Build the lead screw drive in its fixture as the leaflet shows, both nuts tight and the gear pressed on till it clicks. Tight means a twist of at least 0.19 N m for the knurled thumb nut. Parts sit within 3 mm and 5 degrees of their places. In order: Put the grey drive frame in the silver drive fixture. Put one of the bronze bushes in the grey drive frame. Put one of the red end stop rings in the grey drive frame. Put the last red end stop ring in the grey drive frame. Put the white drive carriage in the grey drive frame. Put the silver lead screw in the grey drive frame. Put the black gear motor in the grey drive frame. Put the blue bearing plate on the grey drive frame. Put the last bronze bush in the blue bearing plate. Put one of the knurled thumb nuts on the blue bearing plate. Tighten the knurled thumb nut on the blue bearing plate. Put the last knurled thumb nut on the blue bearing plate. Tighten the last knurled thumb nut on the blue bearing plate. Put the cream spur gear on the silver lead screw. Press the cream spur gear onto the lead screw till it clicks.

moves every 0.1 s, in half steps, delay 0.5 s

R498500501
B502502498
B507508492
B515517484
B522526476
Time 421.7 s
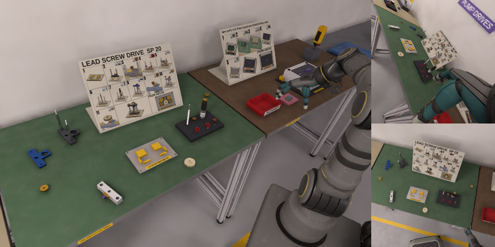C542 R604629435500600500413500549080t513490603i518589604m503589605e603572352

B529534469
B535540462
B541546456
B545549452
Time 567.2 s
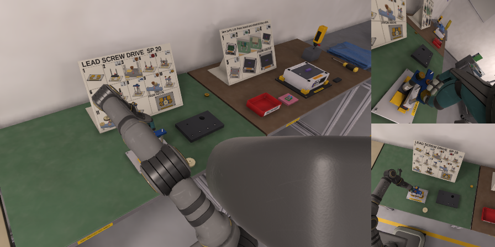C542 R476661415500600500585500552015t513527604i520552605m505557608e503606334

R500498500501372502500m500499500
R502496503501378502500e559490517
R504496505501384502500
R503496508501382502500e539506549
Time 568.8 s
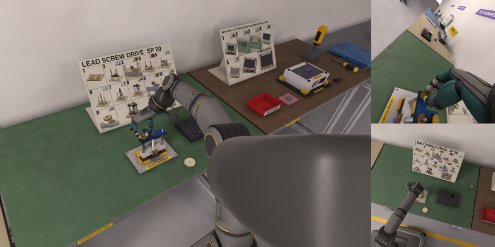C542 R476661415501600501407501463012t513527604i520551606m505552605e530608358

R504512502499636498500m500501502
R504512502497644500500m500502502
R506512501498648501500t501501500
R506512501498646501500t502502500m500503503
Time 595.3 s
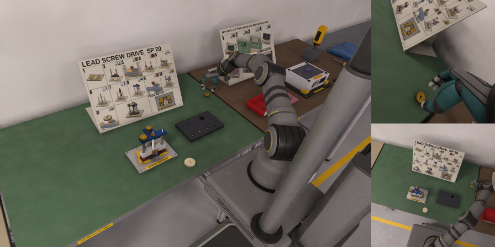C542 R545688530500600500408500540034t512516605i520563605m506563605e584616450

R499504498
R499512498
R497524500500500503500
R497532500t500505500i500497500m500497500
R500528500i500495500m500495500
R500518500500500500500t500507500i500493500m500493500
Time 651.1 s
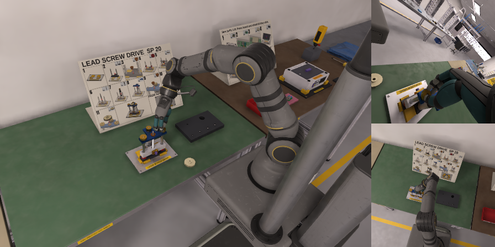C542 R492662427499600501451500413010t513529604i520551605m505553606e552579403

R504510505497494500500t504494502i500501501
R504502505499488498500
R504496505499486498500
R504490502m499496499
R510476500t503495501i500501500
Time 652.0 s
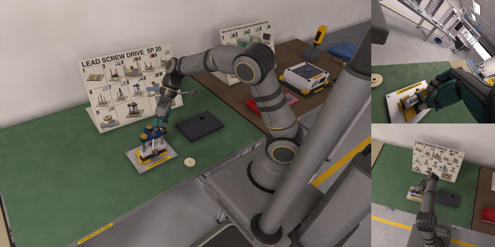C542 R492662427500600501455501411014t515525606i520551606m505551605e551580403

R606564459497494500500t499490499i500512499m500514500
R603590459497494500500t499485499i500516499m500517500
R595604462497494500500t500484500i500516500m500516500
R576608470t500489500
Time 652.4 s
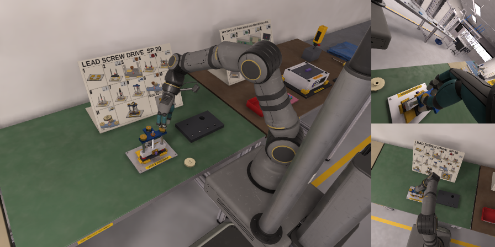C542 R498658425500600500456500410014t514525605i520552606m505550605e557576401

R557604478499496498500m500505500e461522518
R534588488500496500500
R518568493
R507542499
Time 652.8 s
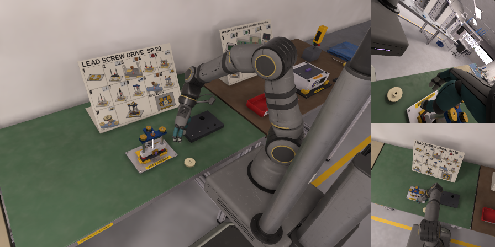C542 R514670418499600499458499409044t513512604i520568605m505568605e562573400

R503522500
hold
hold
hold
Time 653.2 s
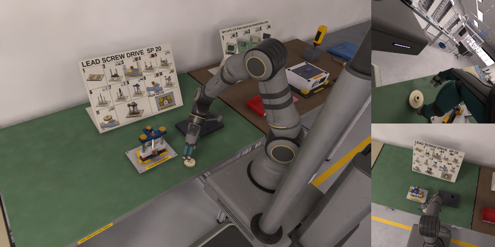C542 R521685416499600498460498408055t513506604i520573606m505573605e556577403

R500508500
R498516501
R498530501499500498500
R500538503t500504500i500498500m500497500
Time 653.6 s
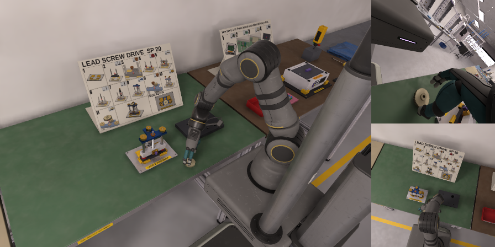C542 R521688415499600499460498408055t513506604i520573606m505573605e554578404

R501534502t500506500i500496500m500495500
R501522502t500508500i500493500m500493500
Rt500510500i500489500m500489500
R500504500t500502500i500499500m500499500
R500502500t500507499i500498499m500497499
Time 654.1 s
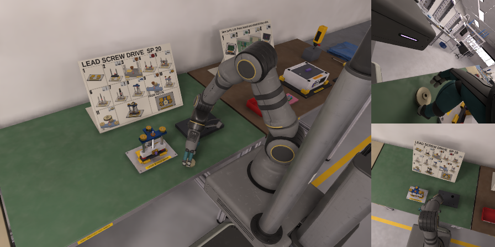C542 R521692415500600498460498408054t513506604i520573605m505573605e552580406

Rt501511498i499496499m500496499
Rt501513498i499494499m500494499
Rm500494499
Rt500512498i500494500
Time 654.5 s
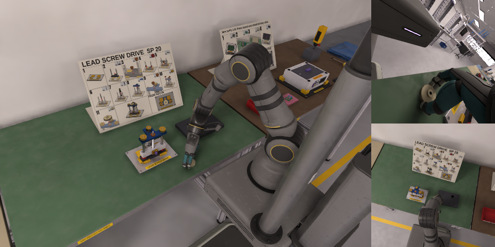C542 R521695415500600498460498408038t513514605i520565606m505565605e550582407

hold
R500482500m500494499
R497446502498496501500
R485402504498492501500t501510498i499495499m500495499
R468368508500486500500t501508499i499496499m500496499
R443356509500482500500t501510499
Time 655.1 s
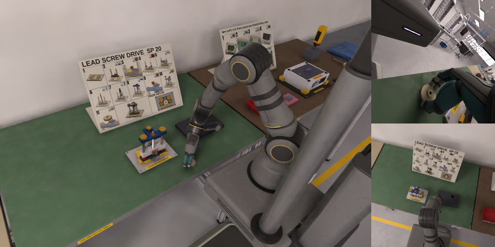C542 R521695415500600498460499408034t513516604i520563605m505563605e550582407

R419356514500478500500t501511498i500495499m500495498
R396370517500476500500t501512497m500494498
R378386520500474500500e453524499
R371416521500476500500t501512498i499494499
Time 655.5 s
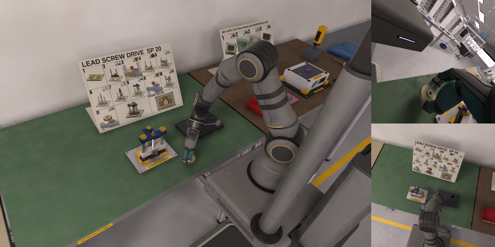C542 R519683416499600498463498407034t513516604i520563605m506563605e556576403

R373448520500480500500
R397486515500486500500
R429516510
R464530506498496501500
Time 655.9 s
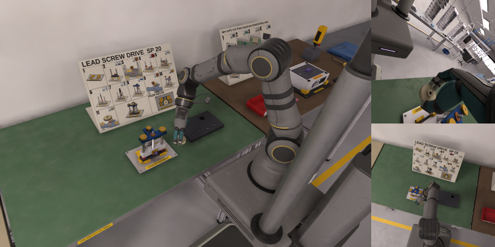C542 R504661418500600498475498403034t513517604i520564605m506563605e558575400

hold
Rt501510498i499495499m499495499
Rt501508499i500496500m499496500
hold
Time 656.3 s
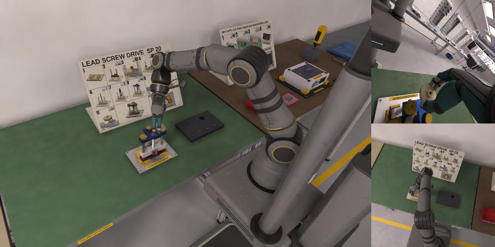C542 R487656421501600499485499401034t513517604i520563605m506563605e546583403

Rm500496499
Ri499496499
R498500501
R498502501
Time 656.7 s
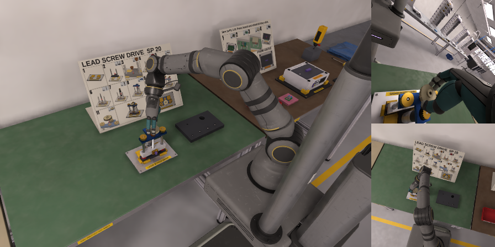C542 R485659421500600498485498401034t513517604i520564605m505563605e544586404

R498506501
R500508503
R501512502
R501516502
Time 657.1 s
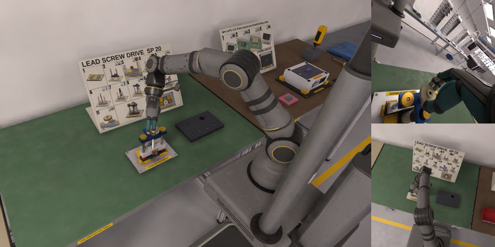C542 R485659421500600498485498401034t513516605i520564605m505563605e544586404

R501518502
R501518502
R501514502
hold
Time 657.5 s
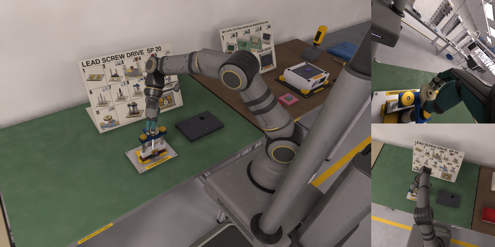C542 R484660421500600498485498401034t513516605i520564605m505563605e543586404

hold
hold
R500500500t500504500i500498500m500498500
R501498502t500500501i500500501m500500501
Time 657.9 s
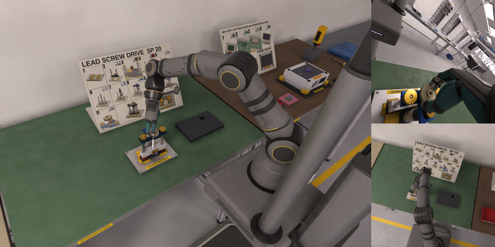C542 R484663421500600498485498401034t513516605i520564605m505563605e542587405

R501494502t500499500i500501500m500501500
R502492503t500499500i500502500m500502500
R501486502t500498499i500503499m500502499
R501484502t500502500i500497500m500497500
R501484502t500507499m500497500
Rt501518496i499492499m500492498
R501494502t500502500i500497500m500498500
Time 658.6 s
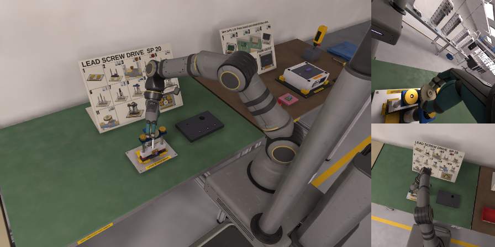C542 R484663421500600498485498401037t513514605i520565606m505564606e543587405

Rt500505499i500496499m500496499
Rt499496502i501499501m500499501
Rt500501501i500497501m500496501
Rt500500501i500497501
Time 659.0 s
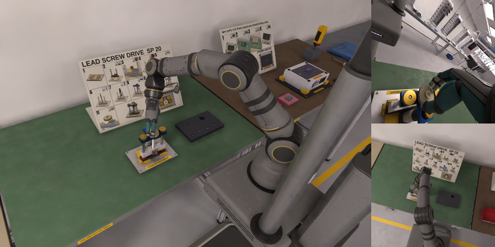C542 R484661421500600498485498401031t513518604i520563605m505562605e543586405

Rt500506499i500497499m500497499
Rt500501500i500498500m500499500
R501502502t500499500i500499500
R501508502
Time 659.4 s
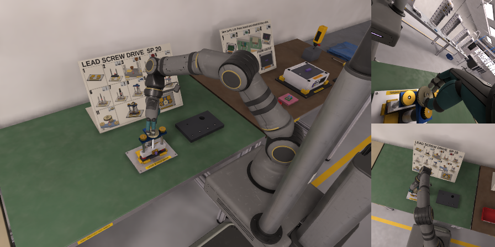C542 R484661421500600498485498401023t513523604i520558606m505557605e543586405

R501512502
R501514502
R501514502
R501516502
hold
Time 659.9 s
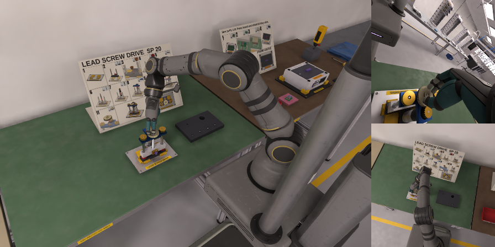C542 R484661421500600498485498401018t513524604i520555606m505555605e543586405

R501516502
Rm501500500
hold
Rt499499501
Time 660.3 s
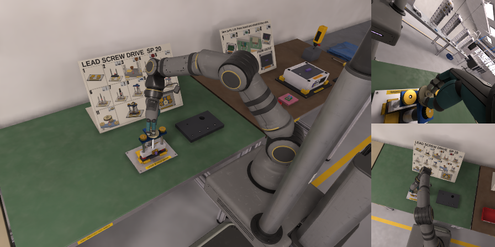C542 R484662421500600498485498401018t513524604i520555605m505555605e543587405

hold
R501514502m500501500
R501510502
R501504502i501500500
R500500500
R500498500t499492501i500506500m500505500
Rt500485500i500511500m500511500
Rt500480499i499513500m500512500
Rt500487499i500509500
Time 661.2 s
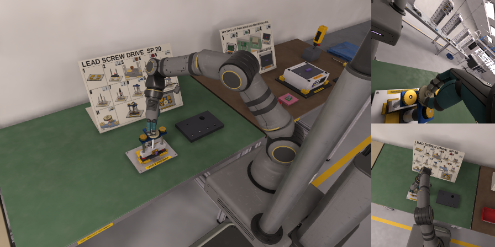C542 R485662421500600499485499401018t513524604i520555605m506556605e543586405

Rt500497500
R501498502
R501500502
R501504502
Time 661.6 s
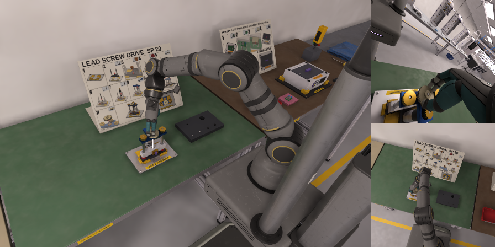C542 R484662421500600498485498401040t512512605i520565606m506565605e543586405

R501510502t500502500i500499500m499499500
R501514502t501506500i500497500m499496500
R501512502t500503500i500499500m500499500
Rt500501500
Rt500499500
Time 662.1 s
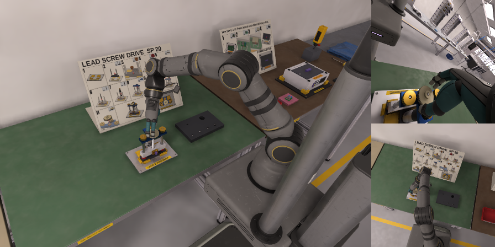C542 R484662421500600498485498401047t512509605i520569606m506569605e543586405

hold
R501500502t500505500i500495500m500495500
hold
Ri500495500m500495500
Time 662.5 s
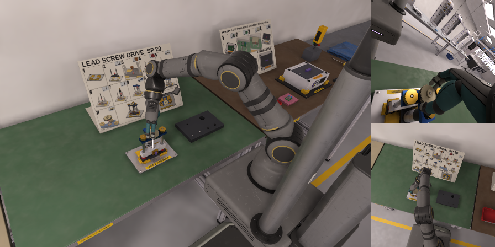C542 R484664421500600498485498401042t513512605i520568606m505567605e543587405

Rt500501500i500499500m500499500
Rt500506499i499498499m500498499
Rt501510498i499496499m500496499
R501498502t501511498i499495499
R501494502t501511498i500493499m500494499
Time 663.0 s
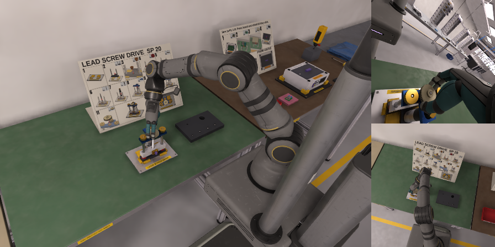C542 R484664421500600498485498401036t513515605i520564606m506563605e543587405

hold
hold
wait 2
R501502502
R501504502
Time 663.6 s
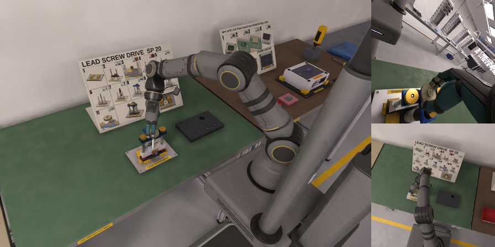C542 R484664421500600498485498401034t513517605i520563605m506563605e543587405

hold
hold
hold
R503476500t501514497i499492499m499493498
R503452500i499493499
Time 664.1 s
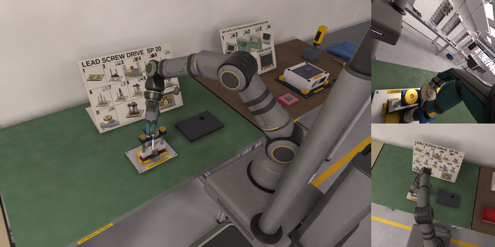C542 R484664421500600498485498401034t513516605i521563605m506563605e543587405

R507432499500508500500t500505500i500498500m500498500e522474483
R512424498500520500500t500499500i500501500m501501500
R519424495500540500500t500499500i500501500m501502500
R527424492500556500500t500501500i500499500m500499500
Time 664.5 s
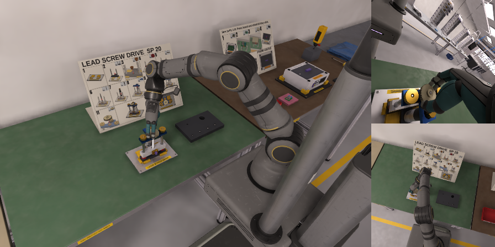C542 R484664421500600498485498401034t513516605i521563605m506562605e543587405

R533424489498568501500t500501500i500500499m500500499
R537424489498572501500t500498500i500503500m500502500
R538424490498574501500t500491500i500510500m500509500
R535430490499570498500t500486499i500514500m500514500
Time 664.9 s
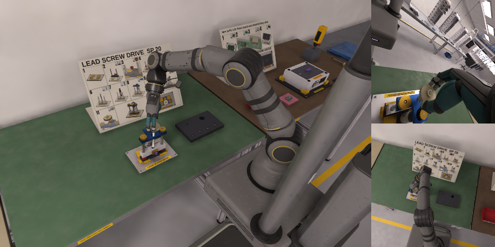C542 R486653421500600498476498403037t513515605i521564605m506564605e547582402

R525450493499550498500t500485500i499513500m500514500
R513472497
R504490502500510500500t500496500
hold
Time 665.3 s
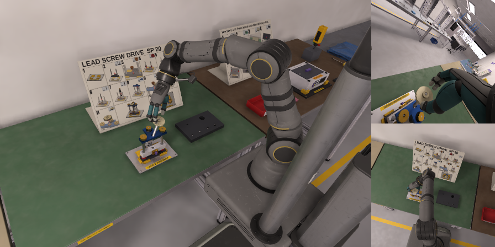C542 R491640419498600499441498419042t513512605i521568605m506567605e563572396

R501498502
hold
hold
R497514502504482505500t500501500i500499500m499499500
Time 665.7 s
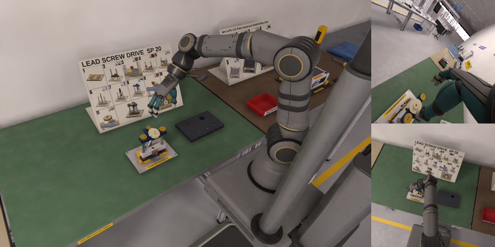C542 R494634418499600499425498434070t512498605i520581605m506580605e573569393

R494530505507464512500t500509501i500495501m499495500
R492544506511450517500t500503500i500496500m500497500
R492548506512444518500t500506500i500497500m500497500
R492548506513442520500t500497499i500501499m500498500
R492548506513442520500t500502500i500497500m500496500
R491548507512444521500t500504500
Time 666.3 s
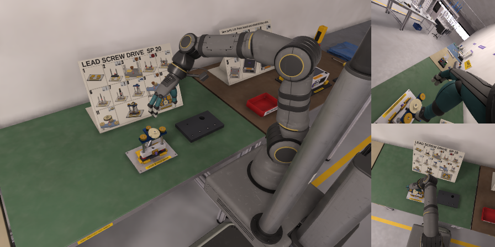C542 R494635418498600500428498431068t512499605i520580605m505580605e571569394

R492548506511444520500t500501500i500498500m500498500
R492550506512444518500
R491550507511448517500t500508500i500495500m500494499
R488554507509464511500t500501500i500498500m500498500
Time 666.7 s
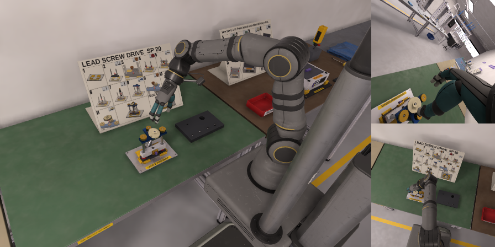C542 R492643419487599504452497412060t513503605i520577605m505576605e565571396

R487554506t500504500i500497500m500497500e463522509
R490540503502494503500t500498500i501500500m500502501e474516503
Rm500501500
hold
